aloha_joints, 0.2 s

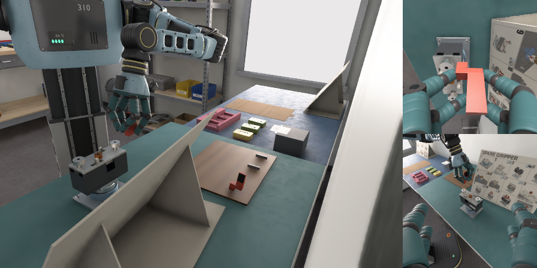R joints -32 50 59 127 -53 90 -137, 325 -302 351, 30 83 -48, 93 -37 -6, 112, tips 19 -66 131, 19 66 131, -19 66 131, -19 -66 131. L joints 68 38 -75 117 -111 80 101, 432 31 187, 18 -29 -94, 90 43 4, 30, tips 19 22 131, 19 -24 131, -19 -7 126, -19 7 126. Torso joints 797. Base. Camera 1032 -160 460, -74 52 -42, 56 83 4
[1.189, 0.655, -1.308, 2.042, -1.941, 1.396, 1.769, 0.27, 0.019, 0.022, 0.131, 0.019, -0.024, 0.131, -0.019, -0.007, 0.126, -0.019, 0.007, 0.126, -0.559, 0.879, 1.038, 2.214, -0.929, 1.572, -2.387, 1.00, 0.019, -0.066, 0.131, 0.019, 0.066, 0.131, -0.019, 0.066, 0.131, -0.019, -0.066, 0.131, 0.797, 0.000, 0.000, 0.000]

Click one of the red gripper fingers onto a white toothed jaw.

[1.175, 0.518, -1.330, 1.971, -1.985, 1.369, 1.817, 0.13, 0.019, 0.009, 0.127, 0.019, -0.002, 0.123, -0.019, -0.004, 0.125, -0.019, 0.004, 0.125, -0.559, 0.877, 1.038, 2.215, -0.929, 1.572, -2.387, 1.00, 0.019, -0.066, 0.131, 0.019, 0.066, 0.131, -0.019, 0.066, 0.131, -0.019, -0.066, 0.131, 0.797, 0.000, 0.000, 0.000]
